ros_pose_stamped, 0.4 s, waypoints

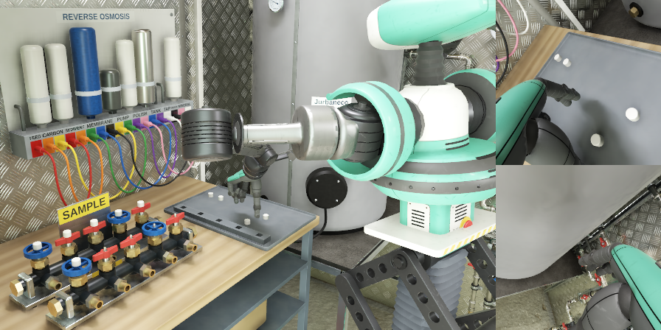R 264 -355 400, -1 0 -100, 88 -48 -1, 96, tips 15 -12 123, 21 106 124, 4 106 125, -13 107 122, -28 104 102. L 440 193 58, 0 0 -100, -99 15 0, 96, tips 15 9 124, 24 -104 125, 6 -105 126, -10 -41 66, -21 -39 60. Base. Camera -539 911 597, 76 -56 -32, -59 -81 1
right_pose: {position: {x: 0.2645, y: -0.3550, z: 0.4002}, orientation: {x: -0.859, y: -0.512, z: 0.004, w: 0.004}}
right_gripper: {position: 0.0960}
right_thumb: {thumb_x: 0.0150, thumb_y: -0.0120, thumb_z: 0.1231}
right_index: {index_x: 0.0211, index_y: 0.1057, index_z: 0.1242}
right_middle: {middle_x: 0.0040, middle_y: 0.1063, middle_z: 0.1253}
right_ring: {ring_x: -0.0125, ring_y: 0.1067, ring_z: 0.1216}
right_little: {little_x: -0.0282, little_y: 0.1044, little_z: 0.1022}
left_pose: {position: {x: 0.4397, y: 0.1934, z: 0.0581}, orientation: {x: -0.652, y: 0.758, z: 0.001, w: 0.002}}
left_gripper: {position: 0.0960}
left_thumb: {thumb_x: 0.0146, thumb_y: 0.0089, thumb_z: 0.1237}
left_index: {index_x: 0.0240, index_y: -0.1039, index_z: 0.1249}
left_middle: {middle_x: 0.0063, middle_y: -0.1050, middle_z: 0.1256}
left_ring: {ring_x: -0.0101, ring_y: -0.0405, ring_z: 0.0661}
left_little: {little_x: -0.0213, little_y: -0.0391, little_z: 0.0596}
base: {forward: 0.0000, left: 0.0000, turn_left: 0.000}

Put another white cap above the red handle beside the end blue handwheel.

right_pose: {position: {x: 0.2644, y: -0.3548, z: 0.4002}, orientation: {x: -0.859, y: -0.512, z: 0.004, w: 0.004}}
left_pose: {position: {x: 0.4387, y: 0.1941, z: 0.0560}, orientation: {x: -0.646, y: 0.763, z: 0.001, w: 0.002}}
left_gripper: {position: 0.0611}
left_thumb: {thumb_x: 0.0147, thumb_y: -0.0118, thumb_z: 0.1249}
left_index: {index_x: 0.0240, index_y: -0.0844, index_z: 0.1257}
left_middle: {middle_x: 0.0063, middle_y: -0.0861, middle_z: 0.1256}
left_ring: {ring_x: -0.0101, ring_y: -0.0406, ring_z: 0.0662}
left_little: {little_x: -0.0210, little_y: -0.0390, little_z: 0.0595}
base: {forward: 0.0000, left: -0.0001, turn_left: 0.000}
